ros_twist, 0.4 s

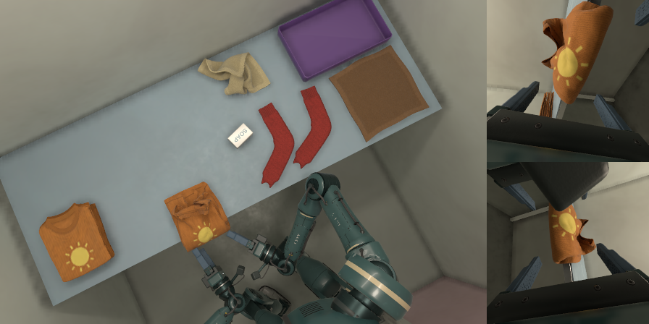R 402 -69 808, 98 18 -12, 13 -1 99, 106. L 455 49 802, 96 -26 -14, -13 5 -99, 105. Base. Camera 431 -156 2061, 8 -11 -99, -79 -62 0

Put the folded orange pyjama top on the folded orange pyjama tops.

right_twist: {linear: {x: 0.025, y: 0.002, z: 0.000}, angular: {x: 0.01, y: -0.06, z: 0.00}}
right_gripper: {position: 0.106}
left_twist: {linear: {x: 0.022, y: -0.007, z: 0.000}, angular: {x: -0.02, y: -0.07, z: 0.00}}
left_gripper: {position: 0.105}
cmd_vel: {linear: {x: 0.000, y: 0.000}, angular: {z: 0.000}}
